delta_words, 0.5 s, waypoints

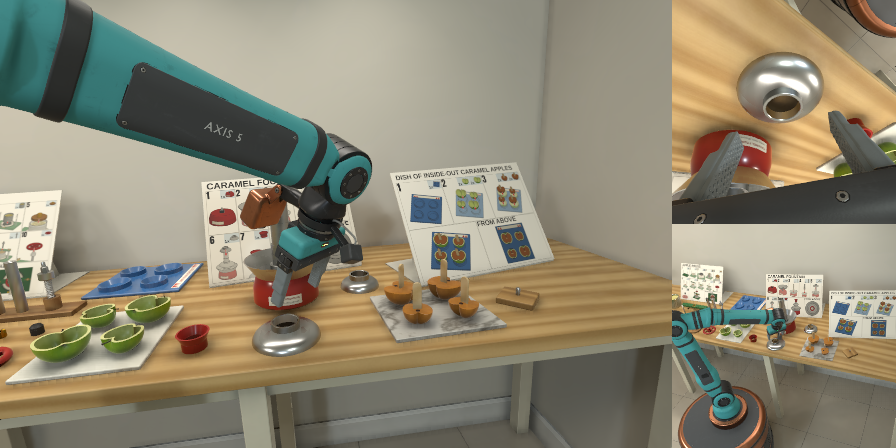R -80 231 557, -35 90 25, -59 0 -81, 82. Base. Camera 337, -1 21 98, 100 6 0

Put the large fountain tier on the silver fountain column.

R down 11 near 1 tipaway 0 B500500500
